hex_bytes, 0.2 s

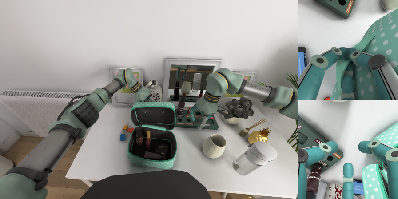R 247 469 368, -8 100 -3, -97 -8 -24, 38, tips 0 -27 146, 23 13 147, -23 14 147. L 32 481 481, 62 76 -17, 60 -61 -51, 0, tips 0 5 148, 5 -4 148, -9 -7 149. Base. Camera 1390, 0 66 75, 100 0 0

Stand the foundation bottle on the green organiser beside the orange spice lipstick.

9849B38438377F4783BB7800800800800800800800800800800800800800800800B0D800800800800800800800800800800800800
